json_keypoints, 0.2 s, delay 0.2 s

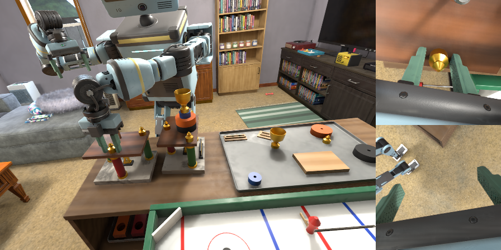R 361 -266 1140, 12 23 -97, 88 -47 0, 110. L 631 33 949, 0 0 -100, -12 99 0, 37. Base. Camera 1020 423 1301, -82 -25 -52, -23 97 -10
{"right": {"points": [346.5, -293.3, 1255.7, 303.9, -235.7, 1139.5, 418.7, -296.7, 1139.9]}, "left": {"points": [630.6, 32.8, 1069.1, 627.1, 61.3, 949.1, 634.1, 4.6, 949.0]}, "base": [0.0, 0.0, 0.000]}

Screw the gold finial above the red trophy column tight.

{"right": {"points": [346.9, -293.3, 1255.9, 304.2, -235.7, 1139.7, 419.0, -296.7, 1140.1]}, "left": {"points": [630.7, 32.9, 1069.1, 606.8, 48.7, 949.1, 654.4, 17.3, 949.0]}}
